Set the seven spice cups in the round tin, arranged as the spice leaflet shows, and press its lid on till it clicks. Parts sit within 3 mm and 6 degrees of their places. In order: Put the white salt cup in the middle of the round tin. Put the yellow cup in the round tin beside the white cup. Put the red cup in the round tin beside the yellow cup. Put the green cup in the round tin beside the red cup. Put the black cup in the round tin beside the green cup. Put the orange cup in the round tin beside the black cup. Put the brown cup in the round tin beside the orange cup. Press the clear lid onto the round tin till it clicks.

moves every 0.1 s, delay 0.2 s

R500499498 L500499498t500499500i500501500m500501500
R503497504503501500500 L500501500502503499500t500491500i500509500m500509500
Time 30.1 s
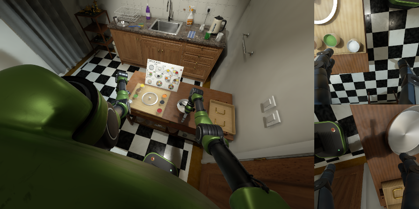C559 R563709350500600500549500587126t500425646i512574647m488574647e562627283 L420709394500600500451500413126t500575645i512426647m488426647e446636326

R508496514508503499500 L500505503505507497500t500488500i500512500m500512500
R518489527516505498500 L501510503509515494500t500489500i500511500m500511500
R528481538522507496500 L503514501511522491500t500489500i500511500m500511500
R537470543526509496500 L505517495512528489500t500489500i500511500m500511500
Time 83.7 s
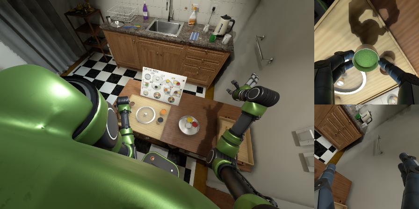C559 R626619359549529582552414499126t500425646i512574647m488574647e576644256 L439706362500600500462500592048t500533645i512467646m488467646e459655261

L580497474500524500500
L583499473500525499500
L584500473500525499500
L584500473500524499500
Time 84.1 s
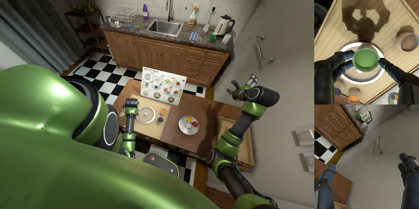C559 R626619359549529582552414499126t500425646i512574647m488574647e576644256 L460704356499600500482500598048t500533645i512467646m488467646e455654252

L585500473500524499500
L585500473500525499500
L585500473499525499500
L585500473499525499500
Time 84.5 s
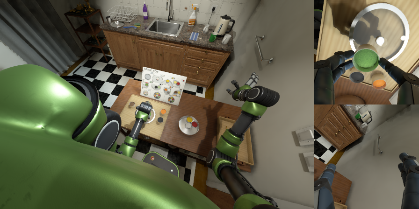C559 R626619359549529582552414499126t500425646i512574647m488574647e576644256 L487704348498600501509500600048t500533645i512467646m488467646e448654253

L586499473499525499500
L585500473500525498500
L586499473500525498500
L585499473499525499500
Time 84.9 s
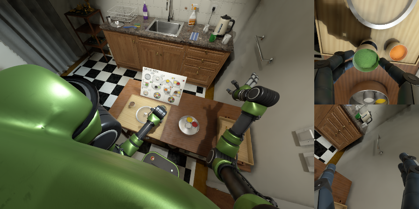C559 R626619359549529582552414499126t500425646i512574647m488574647e576644256 L514705340498600501537500593048t500533645i512467646m488467646e449655262

L586499473499525499500
L585500473499524499500
L584500473499524499500
L580501474500523499500
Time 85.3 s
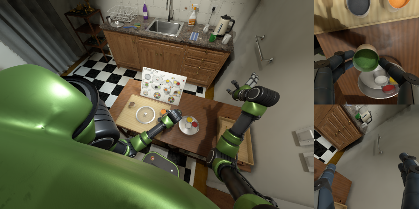C559 R626619359549529582552414499126t500425646i512574647m488574647e576644256 L545705330498600501564500577048t500533645i512467646m488467646e461656272

L573504476500522499500
L564508480500519499500
L548509485500514499500
L533507490500509499500
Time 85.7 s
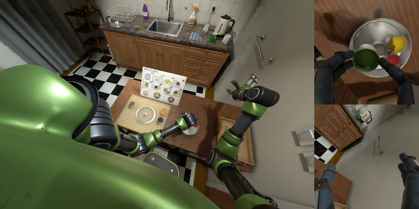C559 R626619359549529582552414499126t500425646i512574647m488574647e576644256 L567706323498600501579501561048t500533645i512467646m488467646e476653278

L518504494499505499500
hold
L502500499500501499500
hold
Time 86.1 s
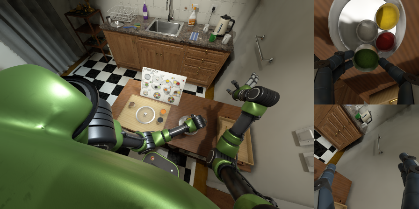C559 R626619359549529582552414499126t500425646i512574647m488574647e575644256 L578709320499600501585501552048t500533645i512467646m488467646e483652280

hold
hold
hold
hold
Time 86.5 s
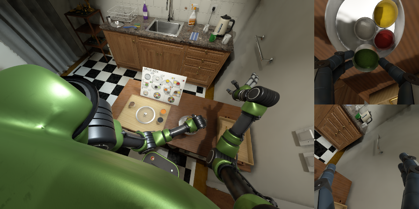C559 R626619359549529582552414499126t500425646i512574647m488574647e575644256 L578709320499600501585500552048t500533645i512467646m488467646e483652280

L498499500
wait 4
L498503499
L497506498
L497509497
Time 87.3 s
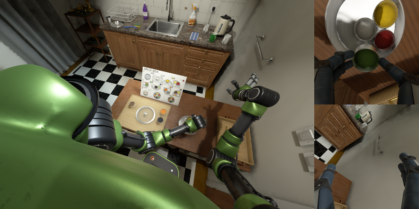C559 R626619359549529582552414499126t500425646i512574647m488574647e576644256 L578709320499600501585500552048t500533645i512467646m488467646e482652280

L499510497
L500512498
L500515499
L500518501
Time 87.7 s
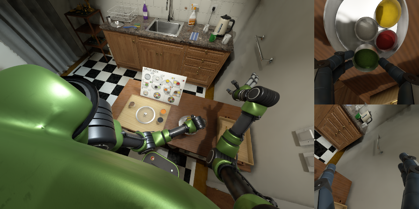C559 R626619359549529582552414499126t500425646i512574647m488574647e576644256 L578712320499600501585500552048t500533645i512467646m488467646e482652279

L500520501
L500519501
L500516501
L500510500
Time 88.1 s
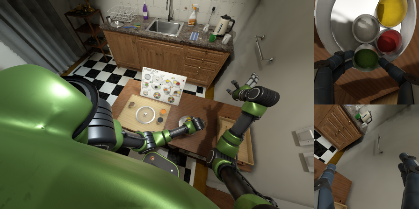C559 R626619359549529582552414499126t500425646i512574647m488574647e576644256 L578719320499600501585500552048t500533645i512467646m488467646e483652280

L499505500
hold
hold
hold
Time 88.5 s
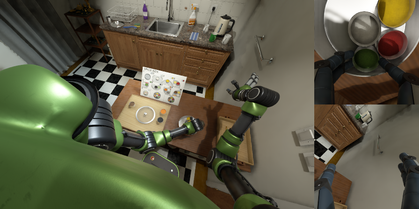C559 R626619359549529582552414499126t500425646i512574647m488574647e575644256 L578721320499600501585500552048t500533645i512467646m488467646e484651280

Lt500496500i500504500m500504500
Lt500499500i500500501m500500501
Lt500501500i500498500m500498500
L499500499t500503500i500497500m500497500
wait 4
L499493499
L499486500
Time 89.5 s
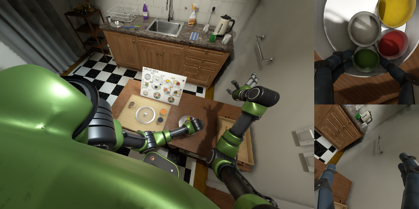C559 R626619359549529582552414499126t500425646i512574647m488574647e576644256 L578721320499600501585500552055t500536645i512464647m488464647e484651280

L497474500
L493466502500498500500t500496500i500504500m500504500
L477468508500492501500t500488500i500512500m500512500
L461478516499485501500i500512500m500512500
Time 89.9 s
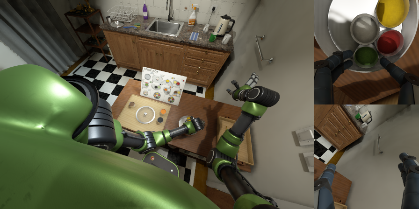C559 R626619359549529582552414499126t500425646i512574647m488574647e575644256 L577713320500600501585500553052t500534645i512466647m488466647e482652280

L447488522498480502500t500488500i500512500m500512500
L441495524498478502500t500488500i500513500m500513500
L438498525498477502500t500498500i500502500m500502500
L438499524498476502500t500495498i500505498m500505498
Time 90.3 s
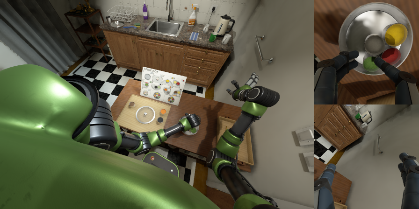C559 R626619359549529582552414499126t500425646i512574647m488574647e576644256 L564709326498600499574502567025t500521645i512479647m488479647e473654278

L438500525498476502500t500499500i500502500m500502500
L438500524498476502500t500496499i500504499m500504499
L438500525498477502500t500494499i500505499m500505499
L438501524498477501500t500499500i500502500m500502500
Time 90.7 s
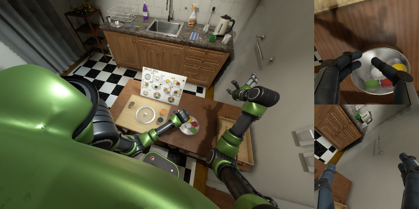C559 R626619359549529582552414499126t500425646i512574647m488574647e576644256 L544709334497600496553505585017t500517645i512483646m488483646e464655274

L437503525498477501500
L438505524498477501500t500498500i500502500m500502500
L442506523498478501500t500501500i500499500m500499500
L447508520498480501500t500498499i500502499m500502499
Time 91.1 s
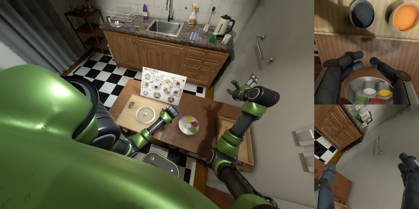C559 R626619359549529582552414499126t500425646i512574647m488574647e576644256 L521710344498600492526508596011t500514644i512486646m488486646e457656270

L459507516498485501500t500501500i500500501m500500501
L471505511499489501500t500498500i500502500m500502500
L484502506t500495499i500504499m500504499
Lt500494498i500505498m500505498
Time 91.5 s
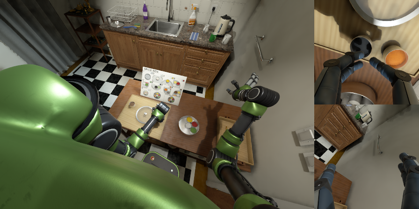C559 R626619359549529582552414499126t500425646i512574647m488574647e576644256 L508713349500599489509511599010t500514644i512487646m488487646e456656267

Lt500502502i500498501m500499501
hold
Lt500505502
hold
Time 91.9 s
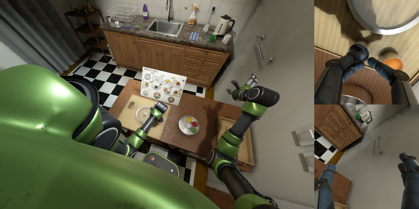C559 R626619359549529582552414499126t500425646i512574647m488574647e576644256 L507713349499599490508510599008t500513645i512487646m488488646e455656267

Lm500499500
L500500499
L500503499
L500507499
L500514499
L500518499
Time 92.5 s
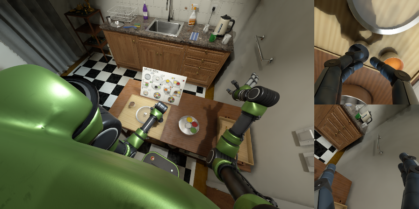C559 R626619359549529582552414499126t500425646i512574647m488574647e576644256 L507713349499599490508510599012t500515645i512486647m488486647e455656267

L500518500
L499515499
hold
L499504499
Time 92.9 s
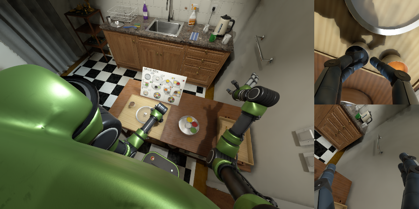C559 R626619359549529582552414499126t500425646i512574647m488574647e576644256 L507719349499599490508511599012t500515645i512486647m488486647e456656268

Lt500496500i500504500m500504500
Lt500495500i500504500
Lt500495500i500504500m500504500
Lt500501500i500504501m500504501
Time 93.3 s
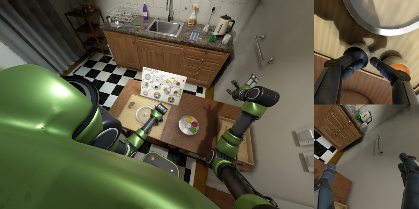C559 R626619359549529582552414499126t500425646i512574647m488574647e576644256 L507720350499599490508510599009t500514645i512488646m488488646e456656268

Lt500501500i500503501m500503501
Lt500499499i500499500m500499500
Lt500493498i500502499m500502499
Lt500488495i500506497m500505497
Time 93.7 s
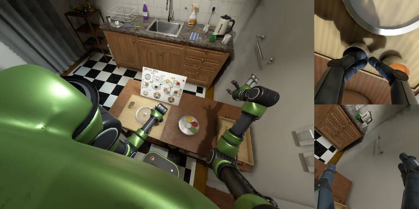C559 R626619359549529582552414499126t500425646i512574647m488574647e576644256 L507720350499599490508510599004t500513646i512492646m488492646e456656268

Lt500486493i500509496m500509496
Lt500487494
hold
L499499498
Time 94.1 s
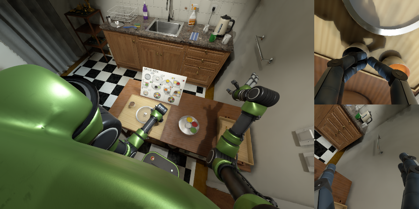C559 R626619359549529582552414499126t500425646i512574647m488574647e576644256 L507720349499599490508510599000t500509644i512492645m488492645e456656268

L499494498499500500500
L499486499498500500500
L500475500497500500500
L500471500497500500500
L500473499497500500500
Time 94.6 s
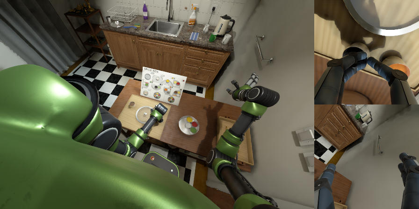C559 R626619359549529582552414499126t500425646i512574647m488574647e576644256 L507717349499599488508512599000t500509644i512492645m488492645e456656268

L499482499
L499490499
hold
hold
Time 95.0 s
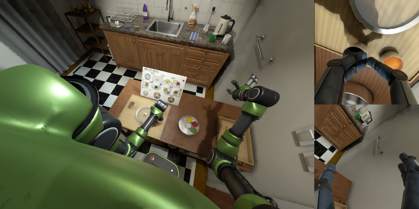C559 R626619359549529582552414499126t500425646i512574647m488574647e576644256 L507710349499599486508514599000t500509644i512492645m488492645e457656269

hold
L504495497499498500500
L510491494499495500500
L522486488499489500500
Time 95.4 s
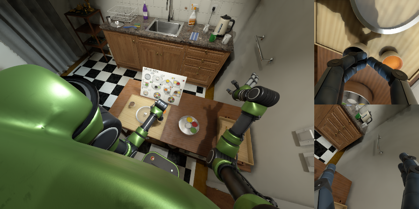C559 R626619359549529582552414499126t500425646i512574647m488574647e576644256 L508709349499599485507515599000t500509644i512492645m488492645e457656269

L532483482499484501500
L542486477499479501500
L547491474499477500500
L549496473499475500500
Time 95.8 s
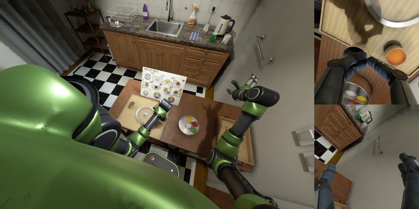C559 R626619359549529582552414499126t500425646i512574647m488574647e576644256 L518705343501599484489516598000t500509644i512492645m488492645e459656272

L550499473499475500500
L550499473499475500500
L550500473499475499500
L550501473498475499500
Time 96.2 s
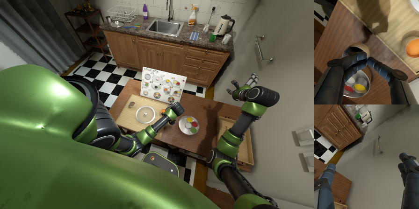C559 R626619359549529582552414499126t500425646i512574647m488574647e576644256 L533704336505599484465517592000t500509644i512492645m488492645e467655277

L550503473498475499500
L548506473498476499500
L544508475499478500500
L534508481499482500500
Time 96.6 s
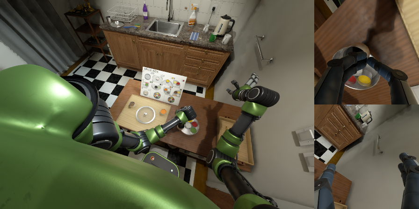C559 R626619359549529582552414499126t500425646i512574647m488574647e576644256 L549705327510598485441518579000t500509644i512492645m488492645e478653281

L523506487499487500500
L512504492
hold
L501500498500499499500
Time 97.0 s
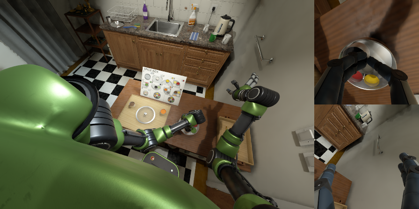C559 R626619359549529582552414499126t500425646i512574647m488574647e575644256 L559708322513598486429519568000t500509644i512492645m488492645e485651283

hold
hold
L499499500
L498500500501500500500
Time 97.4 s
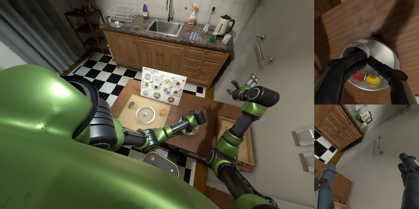C559 R626619359549529582552414499126t500425646i512574647m488574647e576644256 L559708322513598486428519567000t500509644i512492645m488492645e486650282

L498502500502500502500
L497505499503500502500
L498507498t500489495m500509496
L498511498
L498513498
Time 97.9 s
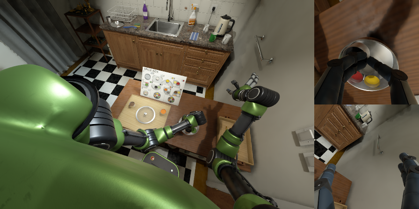C559 R626619359549529582552414499126t500425646i512574647m488574647e576644256 L559710322512599489428516567000t500509644i512492645m488492645e486650282

L499517499
L501520499
L502521499
L501519499
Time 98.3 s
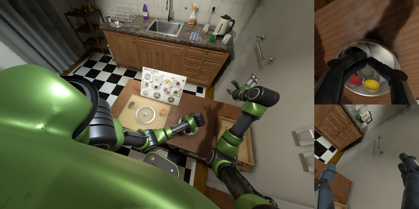C559 R626619359549529582552414499126t500425646i512574647m488574647e576644256 L559715322511599489428516567000t500509644i512492645m488492645e486650282

L500514499
L499508499
hold
hold
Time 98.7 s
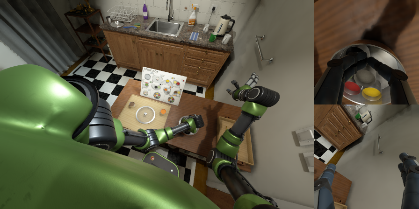C559 R626619359549529582552414499126t500425646i512574647m488574647e575644256 L559721321511599489428516567000t500509644i512492645m488492645e487650282

hold
L499500500t500492497i500507497m500507497
Lt500497499i500502499m500502499
Lt500501500i500499500m500499500
Lt500502500i500498500m500498500
L499499499
Li500499500m500499500
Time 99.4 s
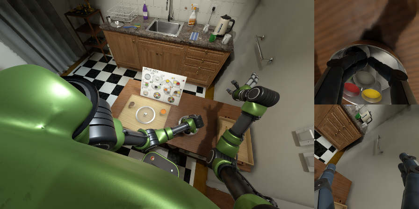C559 R626619359549529582552414499126t500425646i512574647m488574647e576644256 L560721321512599489428516567005t500512645i512490646m488490646e487650282

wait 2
L499494499
L499487500t500501500i500499500m500499500
L497474502500501500500
L493466506500502501500i500499500m500498500
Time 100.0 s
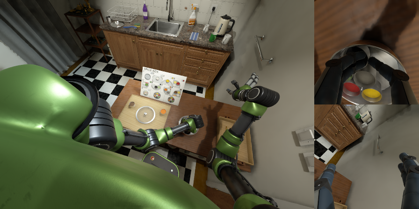C559 R626619359549529582552414499126t500425646i512574647m488574647e575644256 L559719321511599489428516567006t500512645i512489646m488490646e487650282

L481470518501506501500t500501500i500498500
L469480532501510501500t500502501i500498501m500498501
L459491542501513501500
L454496547501514501500
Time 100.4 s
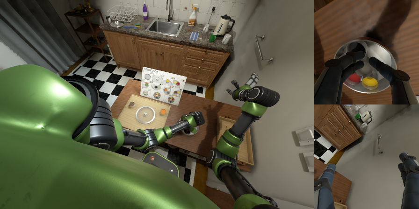C559 R626619359549529582552414499126t500425646i512574647m488574647e575644256 L555710326510599489432515571009t500513645i512487646m488488646e483651283

L452498548502515501500t500501500i500499500m500499500
L452499549502515501500
L452500548502516501500
L452501549502515501500
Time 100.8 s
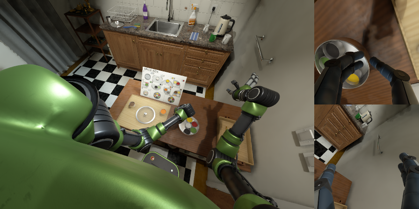C559 R626619359549529582552414499126t500425646i512574647m488574647e576644256 L540709342507599488444514582011t500515645i512486647m488486647e476653283

L452503548502515501500
L453504548502515500500
L456506545502514500500
L460507540502513500500
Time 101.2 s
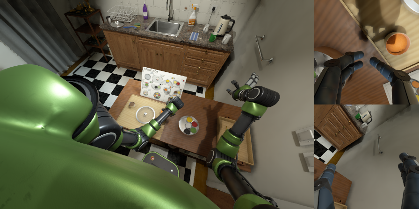C559 R626619359549529582552414499126t500425646i512574647m488574647e576644256 L525710358505599488459513590012t500515645i512486646m488486646e471654285

L469506531502510501500
L478504521502507500500
L488502511
hold
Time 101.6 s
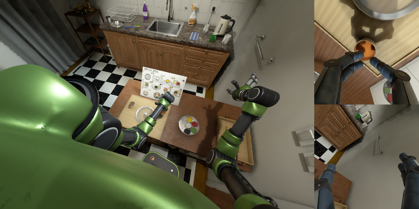C559 R626619359549529582552414499126t500425646i512574647m488574647e576644256 L513713370503599489471511595012t500515645i512486646m488486646e469653287

L498500501
hold
hold
L500503499
L500507499
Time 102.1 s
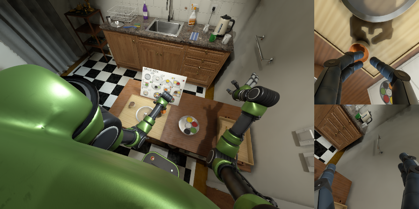C559 R626619359549529582552414499126t500425646i512574647m488574647e576644256 L512713371503599490472511595012t500515645i512486646m488486646e468654287

L500513499
L499518499
L499518499
L499515499
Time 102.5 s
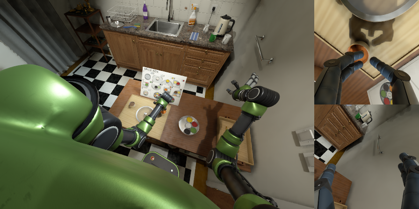C559 R626619359549529582552414499126t500425646i512574647m488574647e576644256 L513717371503599490472511595012t500515645i512486646m488486646e469653287

hold
L500504499
hold
Lt500496500i500503501m500503501
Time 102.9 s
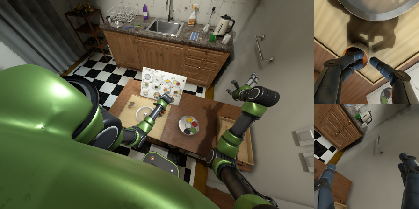C559 R626619359549529582552414499126t500425646i512574647m488574647e576644256 L513720371503599490472511595011t500515645i512486646m488487646e469653288

Lt500495500
Lt500495500i500504501m500504501
Lt500499500i500504500m500505500
Lt500501500i500505500m500505500
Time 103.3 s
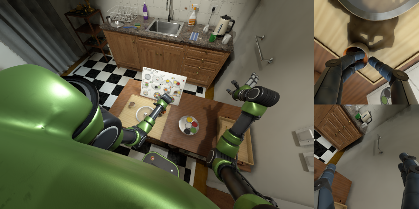C559 R626619359549529582552414499126t500425646i512574647m488574647e576644256 L513720371503599490472511595004t500511646i512490646m488490647e469653288

Li500505500m500499500
Lt500493497i500502499m500502499
Lt500487495i500504498m500505498
Lt500484493i500507496m500510496
Li500508496
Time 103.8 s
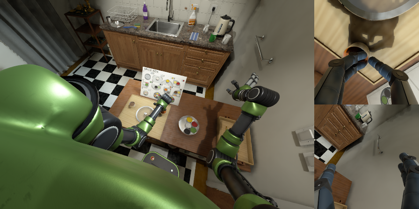C559 R626619359549529582552414499126t500425646i512574647m488574647e576644256 L513720371503599490472511595002t500511645i512492646m488492646e469653288

Lt500487494
L499499498
L499495498
L499486498498500500500
L499475499497500500500
